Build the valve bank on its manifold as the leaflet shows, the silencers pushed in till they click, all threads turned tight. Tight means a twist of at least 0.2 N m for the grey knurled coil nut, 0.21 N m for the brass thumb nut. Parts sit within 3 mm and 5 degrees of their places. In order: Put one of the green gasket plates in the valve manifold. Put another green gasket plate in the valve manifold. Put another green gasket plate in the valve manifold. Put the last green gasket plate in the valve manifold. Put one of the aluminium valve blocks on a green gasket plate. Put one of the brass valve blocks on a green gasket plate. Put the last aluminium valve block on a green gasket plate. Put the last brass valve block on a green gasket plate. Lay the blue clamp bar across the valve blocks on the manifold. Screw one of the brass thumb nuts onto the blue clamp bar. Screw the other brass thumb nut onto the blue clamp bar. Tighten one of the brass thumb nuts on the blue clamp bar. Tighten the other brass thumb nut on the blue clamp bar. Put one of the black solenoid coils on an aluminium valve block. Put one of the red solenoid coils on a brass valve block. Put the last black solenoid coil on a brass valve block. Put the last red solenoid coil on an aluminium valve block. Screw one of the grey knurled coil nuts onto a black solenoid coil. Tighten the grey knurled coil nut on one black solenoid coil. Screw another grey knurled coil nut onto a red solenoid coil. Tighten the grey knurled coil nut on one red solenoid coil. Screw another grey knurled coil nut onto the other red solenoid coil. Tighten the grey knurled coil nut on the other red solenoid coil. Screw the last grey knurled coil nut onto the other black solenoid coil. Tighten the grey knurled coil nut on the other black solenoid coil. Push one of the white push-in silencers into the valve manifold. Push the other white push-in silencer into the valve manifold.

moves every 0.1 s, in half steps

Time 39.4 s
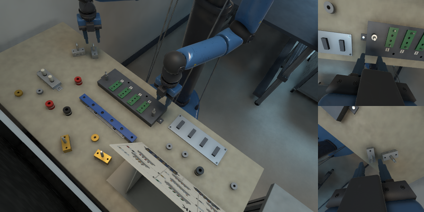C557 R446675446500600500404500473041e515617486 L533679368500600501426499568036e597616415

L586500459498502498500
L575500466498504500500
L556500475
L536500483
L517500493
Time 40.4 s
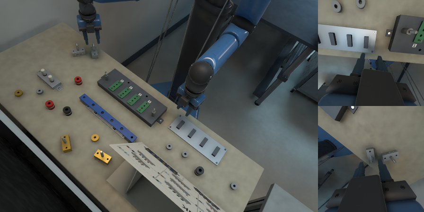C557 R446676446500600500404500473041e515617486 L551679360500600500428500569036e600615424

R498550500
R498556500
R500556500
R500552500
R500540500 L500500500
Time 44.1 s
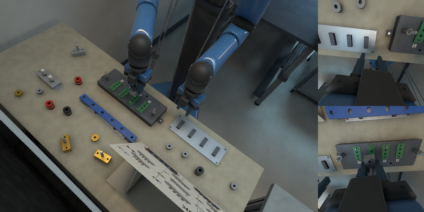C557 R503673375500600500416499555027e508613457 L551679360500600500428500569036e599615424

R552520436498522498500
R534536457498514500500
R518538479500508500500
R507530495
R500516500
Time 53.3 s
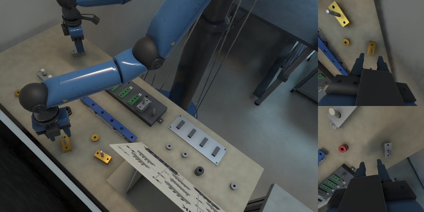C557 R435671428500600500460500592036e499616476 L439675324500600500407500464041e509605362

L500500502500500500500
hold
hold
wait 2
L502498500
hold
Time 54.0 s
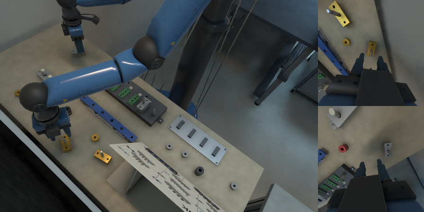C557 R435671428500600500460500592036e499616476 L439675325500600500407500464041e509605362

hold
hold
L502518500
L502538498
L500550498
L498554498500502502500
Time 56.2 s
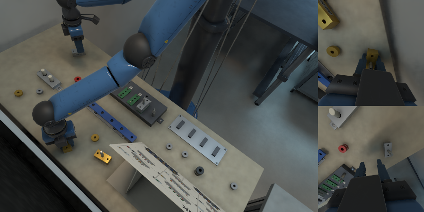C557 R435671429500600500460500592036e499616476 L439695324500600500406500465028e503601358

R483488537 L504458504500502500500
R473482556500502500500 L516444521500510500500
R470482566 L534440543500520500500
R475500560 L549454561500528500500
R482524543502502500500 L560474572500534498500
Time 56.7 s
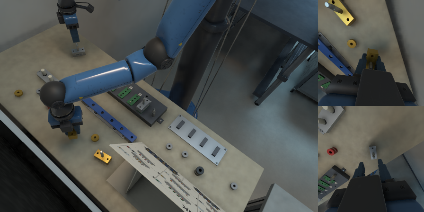C557 R428669442500600499461501592041e499616478 L446682332500600500402500478028e517610367

R490532521 L564486576500538498500
R497526506 L564488576500540500500
R500516500 L564488576500540500500
L564486576502538500500
L563486578502538498500
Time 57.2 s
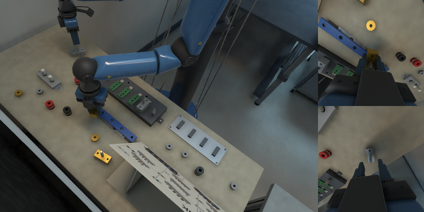C557 R427675444500600500462500592041e499616478 L463678353500600500401500515028e539616380

L563486578500538500500
L563486578500538500500
L563486578500538500500
L562488576502538498500
L560492572502538498500
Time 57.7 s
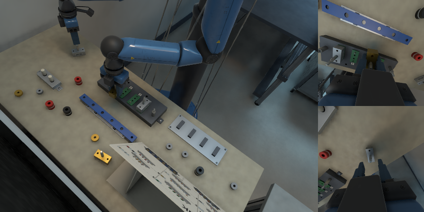C557 R427675445500600500462500592041e499616478 L480675375500600500413500549028e560616384

L549510557500530500500
L533530539500520500500
L516536521502510500500
L505530508
L500516500
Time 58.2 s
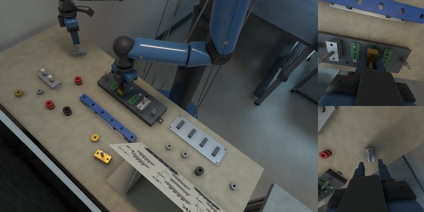C557 R427674445500600500462500592041e499616478 L488681384500600500422500563028e568615382

hold
hold
hold
hold
hold
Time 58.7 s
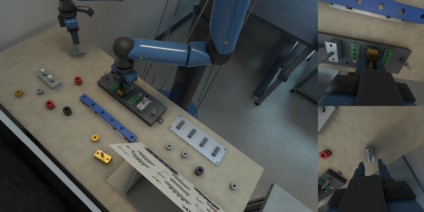C557 R427675445500600500462500592041e499616478 L488682384500600500422500563028e568615382

L500508502
L500516502
L500518502
L500516500
hold
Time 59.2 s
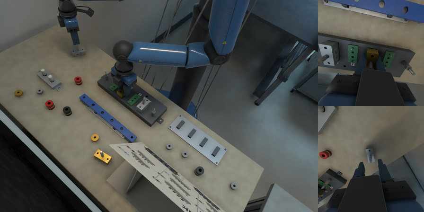C557 R427675445500600500462500592041e499616478 L488687384500600500422500563028e567615382

L502500500
hold
hold
R500518500 L500498500500500498510
R500538500 L500498502500500500508
R500550498498502500500
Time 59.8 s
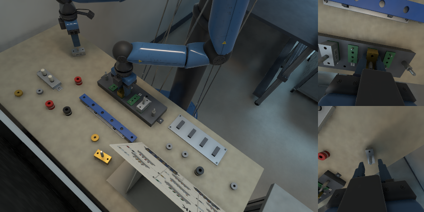C557 R427679445500600500462500592041e499616478 L488687384500600500422500563028e567615382

R500554498
R500556500
R500552500
R500540500
R500526500
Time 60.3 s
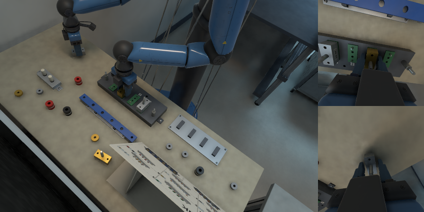C557 R427693444500600500463501593041e497616477 L488686384500600500422500563036e567615382

R500512500
hold
hold
R502500500500500500476
hold
R500502500
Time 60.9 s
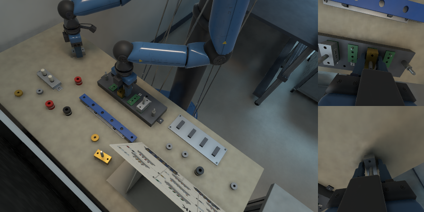C557 R427695444500600500463501593041e497616477 L488686384500600500422500563036e567615382

hold
hold
hold
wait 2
R500478500 L500478498
R502454498 L500454496
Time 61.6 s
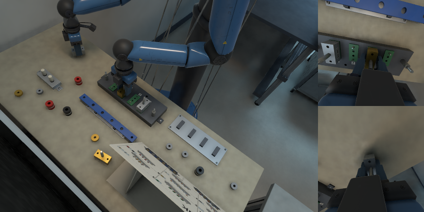C557 R427692444500600499463501593027e497616478 L488683384500600500422500563036e567615382

R513434485500496500500 L497434488500492500500
R529424470500492500500 L494426473500480498505
R548440452500486500500 L490438449500462498500
R562466437500482498500 L487458425500446500500
R568480430500480498500 L482478410498438500500
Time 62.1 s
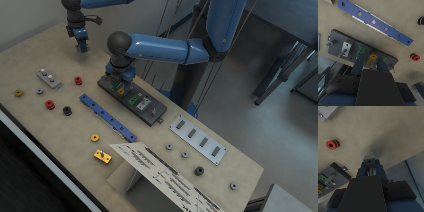C557 R438677433500600500452500588027e503617479 L486668371500600501406500534041e565615385

R571484428500480500500 L478490402498432500500
R571486426500480500500 L479496400498428500500
R571486428500478498500 L481498400498428498500
R571484428498478498500 L481498400500430500500
R571484426498480498500 L479498398500430500500
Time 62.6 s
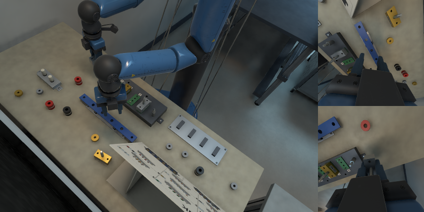C557 R458673413500600500436500577027e505617478 L480667344500600501405500469041e551617384

R571484426500480500500 L479498398498428500500
R571486428500480500500 L481498400498428500500
R566496434498480498500 L480498402498432500500
R558510439498482498500 L482502408498436500500
R542530457498488500500 L486518431498450500500
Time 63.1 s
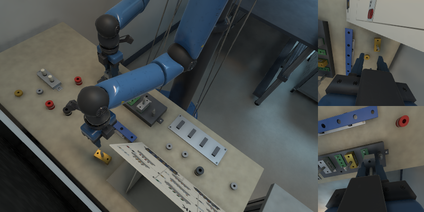C557 R475673395500600500424500564027e504616471 L475667317500600500442500418041e536615372

R524546476500494500500 L490536455498468500500
R511544491 L496538478498484500500
R504530496 L499528494
R500514500498498500500 L500514502
L500504502500500500500
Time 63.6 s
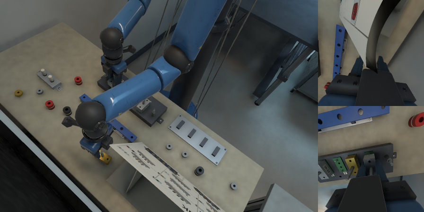C557 R477682393500600500422500563027e504616468 L474675313500600500452500413041e533614368

hold
hold
hold
hold
R502502498500502500500
R502508496
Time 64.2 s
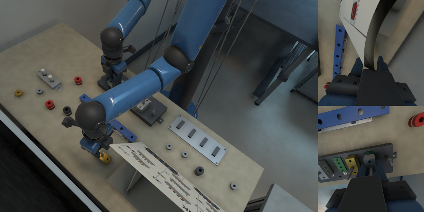C557 R477682393500600500422500563027e504616468 L474675313500600500452500412041e532614368

R502512496
R500516498
R500518500
R500516500
hold
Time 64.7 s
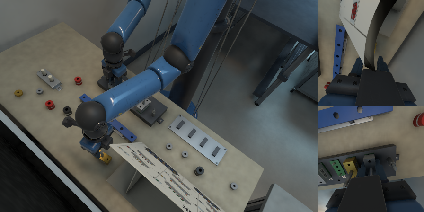C557 R478686393500600500423500563027e504615467 L474675313500600500452500413041e532614368

hold
hold
hold
R502500500500500500510 L500518498
R502498500500500500509 L500536496500498500500
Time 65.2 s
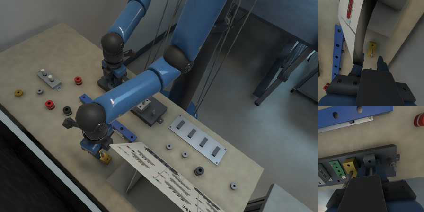C557 R478687393500600500423500563027e504615467 L474676313500600500452500413041e532614368

L500548496
L500554496
R500500500 L502556498
L502552500
L500540500
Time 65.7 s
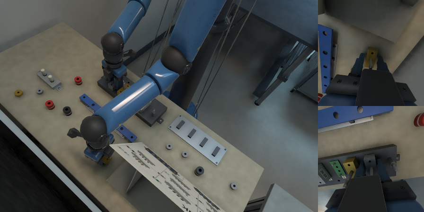C557 R478686393500600500423500563036e504615467 L475692312501600500452501412041e531614366

L500526500
L500512500
hold
hold
L500500502500498500476
hold
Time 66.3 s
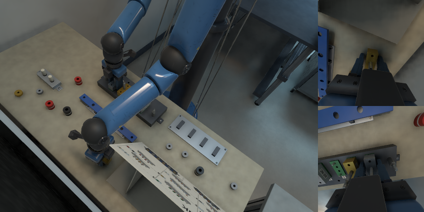C557 R478686393500600500423500563036e504615467 L474695312500600500453500412041e530613365

L500500500
hold
hold
L500500500
hold
hold
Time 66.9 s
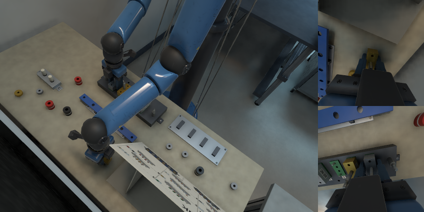C557 R478686393500600500423500563036e504615467 L474695312500600500453500412028e530613365

R500476500 L500478500
R500450502 L502454504500504500500
R501426512500504500500 L508442523500520502500
R502414526500512500500 L520442548500538500500
R503422552500524500500 L530456573500556500500
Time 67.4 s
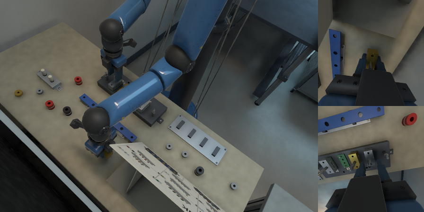C557 R478672395500600500425500566036e505616471 L476684317500600500440500420028e535615371

R503442579500536500500 L534472589500570500500
R504466597502544500500 L538482596500576500500
R503486603502546498500 L538482596500578500500
R502506591500542498500 L538484596500578500500
R504520571502534500500 L538484596500576500500
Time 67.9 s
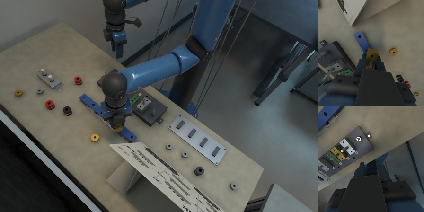C557 R478663417501600499452501588036e513617490 L485679340500600499404500471028e554617386

R502526542502520502500 L538484596502576498500
R501526516 L538484594502576498500
R500516502500502500500 L536486592502576500500
L535490585502572500500
R500500500 L528510569500556500500
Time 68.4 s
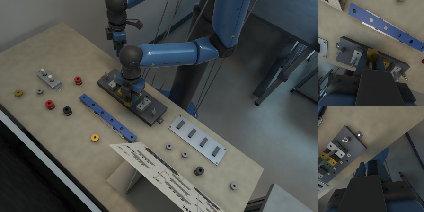C557 R478669425500600500464500593036e516616495 L496674368500600500412500548028e574613390

L518530548500538500500
L508534525502520500500
L501528508
L500516502
hold
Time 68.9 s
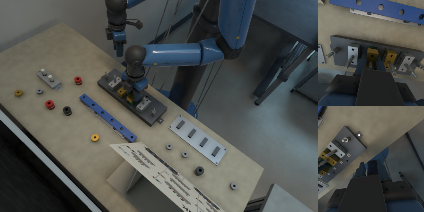C557 R478669425500600500464500593036e516616495 L499682375500600500423500563028e577612387

L500498500
hold
hold
hold
L500500502
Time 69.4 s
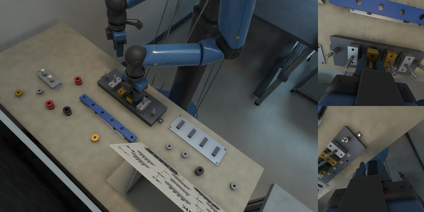C557 R478669425500600500464500593036e516616495 L499682375500600500423500563028e577612387

L500502504500498500500
L500508502
L500514500
L500516500
L500514502
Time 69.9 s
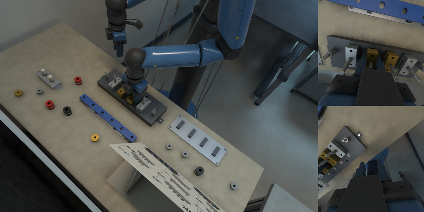C557 R478669425500600500464500593036e516616495 L499685375500600500422500563028e577612387

L500508502
L500500500
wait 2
L500500500500500500510
L500498500500500500508
hold
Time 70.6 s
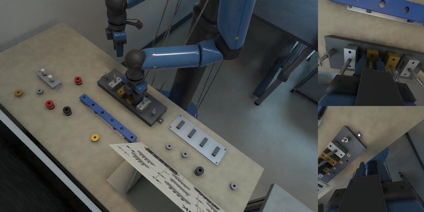C557 R478669425500600500464500593036e516616495 L499687375500600500422500563028e576612387

hold
hold
hold
hold
hold
L500476500500502500500
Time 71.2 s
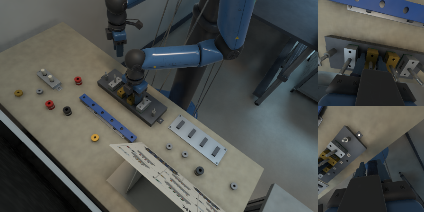C557 R478669425500600500464500593036e516616495 L499686375500600500422500563036e576612387

L498454498500506500507
L489450491500520500500
L477460484500538500500
L464474473500562500500
L453488464498580498500
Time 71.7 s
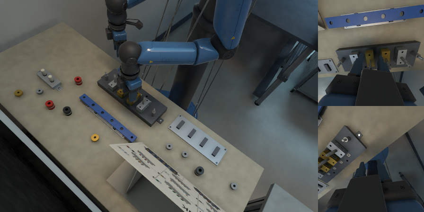C557 R478669425500600500464500593036e516616495 L494676372500600500444499583043e572613388

L447496459498588498500
L447498459500590500500
L449500459500590500500
L451502462500588500500
L457508466500580500500
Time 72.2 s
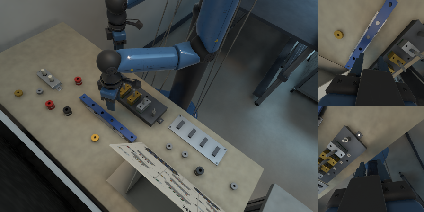C557 R478669425500600500464500593036e516616495 L479676360501600501532499595043e556617385

L462518471498568502500
L472534477498550502500
L481546486500534500500
L491544493500518500500
L496534498
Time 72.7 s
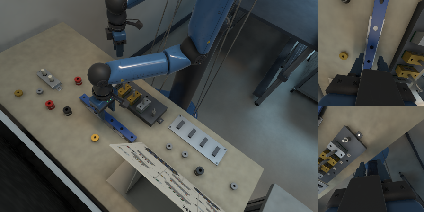C557 R478669425500600500464500593036e516616495 L473686355501600500563499578043e547617382

L500518500
hold
hold
hold
hold
L500510498
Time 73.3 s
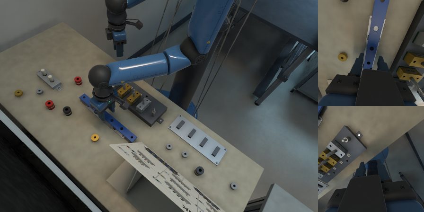C557 R478669425500600500464500593036e516616495 L473687355500600500563500578043e547617382

L500520496
L500520496
L500514498
L500508500
hold
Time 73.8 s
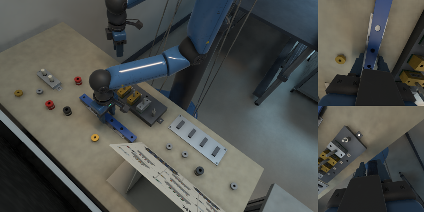C557 R478669425500600500464500593036e516616495 L473692355500600500563500578043e546617382

hold
L500500500500500500476
hold
hold
L500500500
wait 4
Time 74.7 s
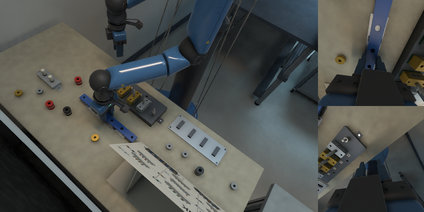C557 R478669425500600500464500593036e516616495 L473692354500600500563500578029e546617382

hold
hold
L500474500
L502448502
L513424515
L527412533
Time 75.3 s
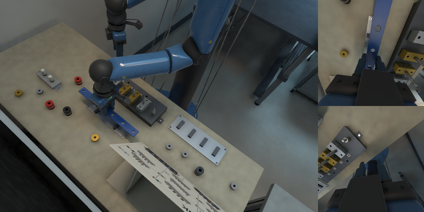C557 R478669425500600500464500593036e516616495 L475679357500600500563500578029e549617383

L542418550
L553434565
L560444574
L560450574
L553474563
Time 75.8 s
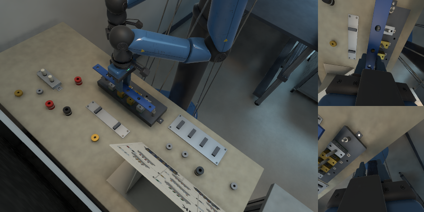C557 R478669425500600500464500593036e516616495 L489663375500600499563501578029e566615386

L542500550
L524520528
L507526509
L500518502
hold
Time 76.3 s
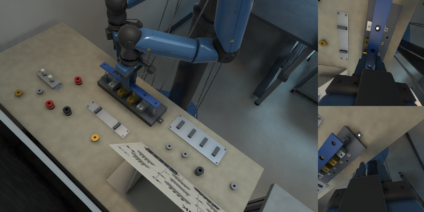C557 R478669425500600500464500593036e516616495 L493667380500600500563500578029e573613384

hold
hold
hold
L502508500500502500500
L502520500
L500526500
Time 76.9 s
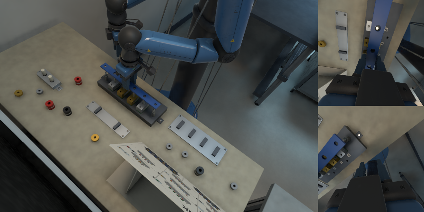C557 R478669425500600500464500593036e516616495 L494669380500600500563500577029e573613384

L498530500
L500538500
L502544500
L500536500
L500524500
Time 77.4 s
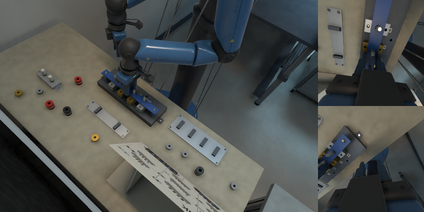C557 R478669425500600500464500593036e516616495 L494679380500600500563500577029e573613384

L500510500
hold
hold
L500500500500500500510
L500500500500500500509
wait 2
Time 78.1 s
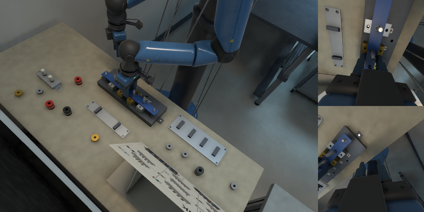C557 R478669425500600500464500593036e516616495 L493681380500600500563500577038e573614384

hold
hold
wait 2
L500476500
L500452500500498500500
L497440494500490500500
